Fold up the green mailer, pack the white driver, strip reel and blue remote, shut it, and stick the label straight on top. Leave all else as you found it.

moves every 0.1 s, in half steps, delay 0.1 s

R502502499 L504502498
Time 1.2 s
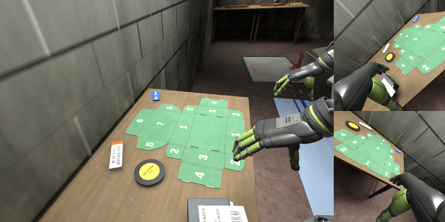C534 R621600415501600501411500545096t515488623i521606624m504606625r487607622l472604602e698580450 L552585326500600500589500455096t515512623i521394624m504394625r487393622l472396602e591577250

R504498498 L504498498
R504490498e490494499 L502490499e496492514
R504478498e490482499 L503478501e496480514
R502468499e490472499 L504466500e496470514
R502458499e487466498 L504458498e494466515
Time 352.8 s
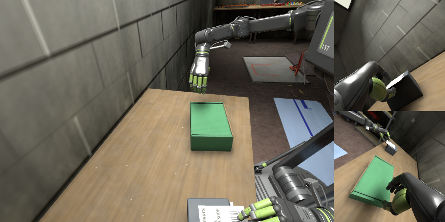C534 R534599440500600500474500404031t515524624i521569626m504570626r488570622l472573609e594553513 L540616306415553503553585498009t516470624i516437626m506456575r490460566l479461560e662610330

Lt500495500i501506500
Lt500495500i501506500
Lt500495500i501506500
Lt500495500i501506500
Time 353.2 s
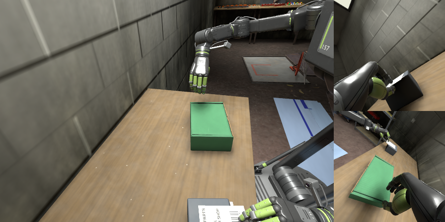C534 R534599440500600500474500404031t515524624i521569626m504570626r488570622l472573609e594553513 L540616306415553503553585498000t515465625i516444626m506456575r490460566l479461560e662610330

Lt500495500i500505499
Li500502499
Lt501495498i501506498m500500499r500500499
Lt501490496i502510497m500500497r500500497l500500497
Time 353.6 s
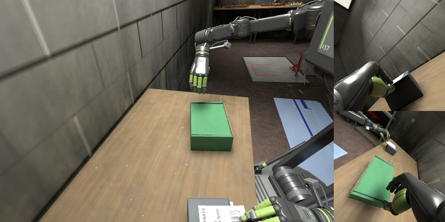C534 R535599440500600500474500404031t515524624i521569626m504570626r488570622l472573609e594553513 L540616306415553503553585498000t515463625i516448626m506456575r490460566l479461560e662610330

Lt501486494i502513495l501500497
L504492503m500500497r500500497
L505484502i502513495m500500497r500500497l501499497
L510476501t502489496m500500497
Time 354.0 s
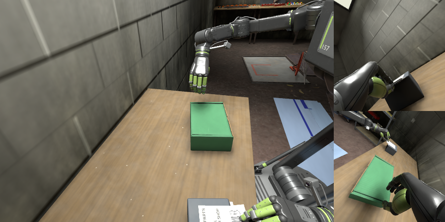C534 R534599440500600500474500404031t515524624i521569626m504570626r488570622l472573609e594553513 L539615306415553503553585498000t515460624i516448626m506456572r490460563l479461557e662610330

L516470500m500500497r500500497
L522464499t501491497i502513495m500500497r500500497l500500498
L525458500
L532452501m500500497r500499497l500500498
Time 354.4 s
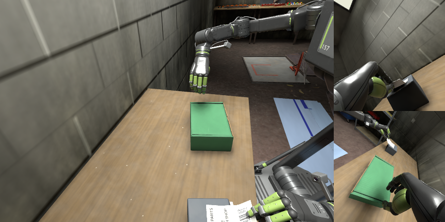C534 R535599440500600500474500404031t515524624i521569626m504570626r488570622l472573609e594553514 L543609306415553503553585498000t515459623i517449625m506456567r490460559l479460554e666607325

L540446503e552462453
L540442515m500500497l500499498
L534444534
L517458561m500499498r499499499
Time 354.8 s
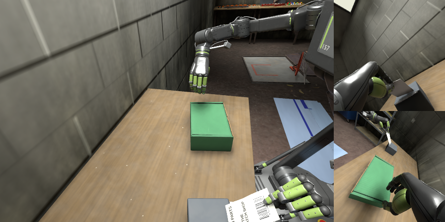C534 R535599440500600500474500404031t515524624i521569626m504570626r488570622l472573609e594553513 L551597308415553504553585498000t515460623i517450625m506456564r490459557l478459552e677599316

L500476584498502501500
L490488599e479464457
L486494603t502490497r500498499l500499500
L487496605500502500500
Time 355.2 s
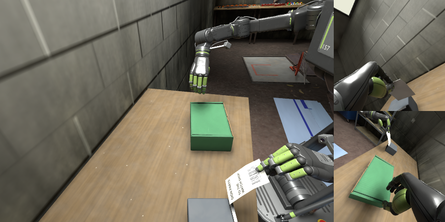C534 R534599440500600500474500404031t515524624i521569626m504570626r488570622l472573609e594553513 L551593327415553504553585497000t515460623i517450625m506455563r490458556l478459551e679589305

L488496602e446510497
L487498605e445528516
L487496605500502500500e443538529
L487496605
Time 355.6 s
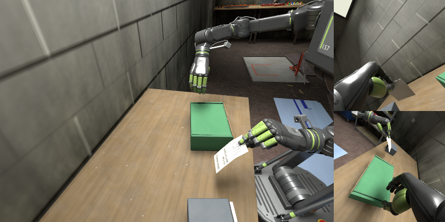C534 R534599440500600500474500404031t515524624i521569626m504570626r488570622l472573609e594553513 L548593349415553505553585497000t515460624i517449625m506455563r490457556l478458551e667590304

L487498605500502500500
L487496605
L487496605500504500500e448546572
L487496605
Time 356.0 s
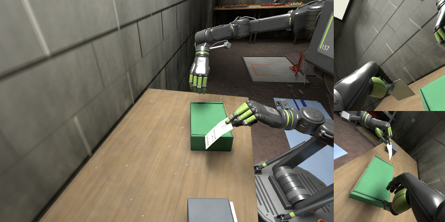C534 R534599440500600500474500404031t515524624i521569626m504570626r488570622l472573609e594553513 L544592373415553506553585497000t515460624i517449625m506455563r490457556l478458551e655600315

L487496605
L486496603500502500500
L488496602
L489498597500502500500e468520583
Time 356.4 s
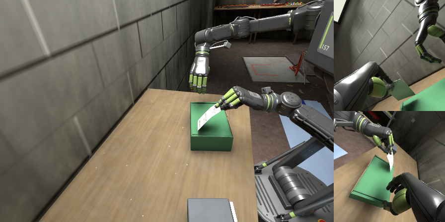C534 R534599440500600500474500404031t515524624i521569626m504570626r488570622l472573609e594553513 L541592396416553507553585496000t515460624i517449625m506455563r490457556l478458551e644609333

L490498583e475512575
L494496556501502502500e483506548
L499496528
L500498509
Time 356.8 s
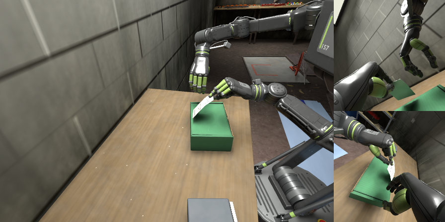C534 R534600440500600500474500404031t515524624i521569626m504570626r488570622l472573609e594553514 L539592412415553507553585495000t515460624i517449625m506455563r490457556l478458551e638612348

hold
hold
hold
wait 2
L503500494
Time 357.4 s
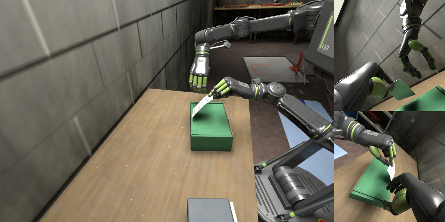C534 R534599440500600500474500404031t515524624i521569626m504570626r488570622l472573609e594553514 L539592412415553508553585495000t515460624i517449625m506455563r490457556l478458551e638612349

hold
hold
hold
L508500498506496499500e498500501
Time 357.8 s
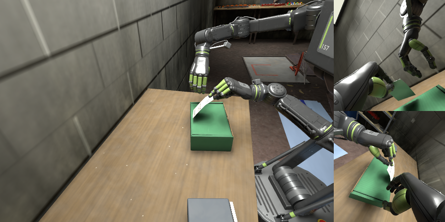C534 R534599440500600500474500404031t515524624i521569626m504570626r488570622l472573609e594553514 L539592412415553508553585495000t515460624i517449625m506455563r490457556l478458551e638612349

L514504497513490500500e499500503
L517504498513488500500e508504510
L515504499513490500500
L511502499509494500500
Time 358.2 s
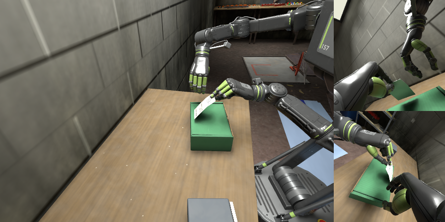C534 R534599440500600500474500404031t515524624i521569626m504570626r488570622l472573609e594553514 L541593411415553507553585505000t515460624i517449625m506455563r490457556l478458551e639612350

L506500499504496500500
hold
hold
hold
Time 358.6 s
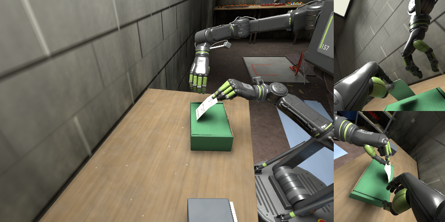C534 R534599440500600500474500404031t515524624i521569626m504570626r488570622l472573609e594553514 L542594411415553506553584510000t515460624i517449625m506455563r490457556l478458551e641613352

Rt500504499i500497499m500498499r500496500l501495500 L500504496503502501500
Rt501516496i500491498m500495498 L496510493504504500500
Rt501505499i500497499m500498499 L502516495
R501500493t502516496i500492498m500495499l500499500 L510522497
